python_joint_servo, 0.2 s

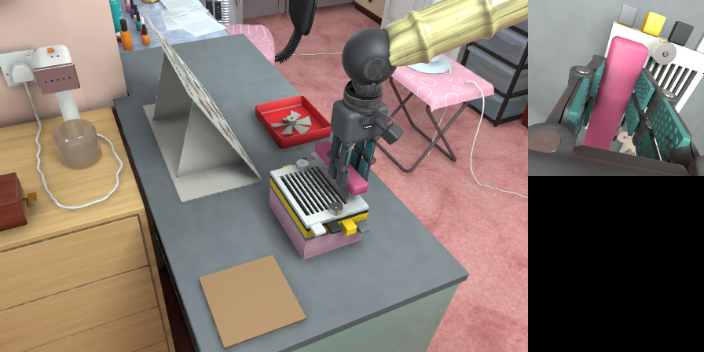R joints 144 35 36 112 -53 -64 69, 676 -196 151, 0 1 -100, 37 93 1, 33. Torso joints 506. Base. Camera 331 394 705, 52 -55 -65, -71 -70 2
arm.servo_j([2.510, 0.609, 0.633, 1.948, -0.926, -1.118, 1.198])
arm.gripper.move(0.033)
torso.move(0.506)
base.move(0.000, 0.000, 0.000)

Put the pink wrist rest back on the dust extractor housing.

arm.servo_j([2.503, 0.608, 0.629, 1.953, -0.932, -1.107, 1.201])
arm.gripper.move(0.023)
torso.move(0.505)
base.move(0.000, 0.000, -0.001)
